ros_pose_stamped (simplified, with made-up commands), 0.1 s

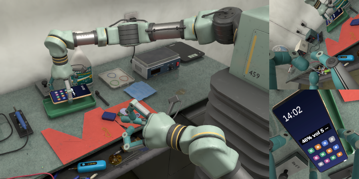R 513 -615 54, -1 0 -100, 90 43 -1, 89, tips 0 -53 146, 51 30 147, -41 20 146. L 500 -140 233, 32 -93 -19, -88 -23 -41, 9, tips 0 0 146, 16 -10 108, -16 -9 108. Camera 785 351 705, -45 -70 -55, -84 54 0
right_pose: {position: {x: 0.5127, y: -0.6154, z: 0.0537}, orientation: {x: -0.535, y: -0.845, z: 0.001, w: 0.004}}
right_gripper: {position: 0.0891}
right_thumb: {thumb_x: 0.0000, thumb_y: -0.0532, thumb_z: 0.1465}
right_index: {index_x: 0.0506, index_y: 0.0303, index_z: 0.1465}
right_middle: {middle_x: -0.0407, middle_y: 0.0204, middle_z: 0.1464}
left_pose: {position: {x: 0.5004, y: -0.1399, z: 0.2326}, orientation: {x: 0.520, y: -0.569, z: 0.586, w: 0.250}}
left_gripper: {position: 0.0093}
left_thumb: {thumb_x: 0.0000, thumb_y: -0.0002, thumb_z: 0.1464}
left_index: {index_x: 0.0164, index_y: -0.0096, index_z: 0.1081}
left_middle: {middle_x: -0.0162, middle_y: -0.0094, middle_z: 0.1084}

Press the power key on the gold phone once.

right_pose: {position: {x: 0.5125, y: -0.6151, z: 0.0539}, orientation: {x: -0.535, y: -0.845, z: 0.001, w: 0.004}}
right_gripper: {position: 0.0742}
right_thumb: {thumb_x: 0.0000, thumb_y: -0.0471, thumb_z: 0.1463}
right_index: {index_x: 0.0384, index_y: 0.0218, index_z: 0.1464}
right_middle: {middle_x: -0.0347, middle_y: 0.0201, middle_z: 0.1461}
left_pose: {position: {x: 0.5004, y: -0.1398, z: 0.2327}, orientation: {x: 0.520, y: -0.569, z: 0.586, w: 0.250}}
left_gripper: {position: 0.0099}
left_thumb: {thumb_x: 0.0000, thumb_y: 0.0007, thumb_z: 0.1472}
left_index: {index_x: 0.0164, index_y: -0.0098, index_z: 0.1083}
left_middle: {middle_x: -0.0163, middle_y: -0.0097, middle_z: 0.1087}
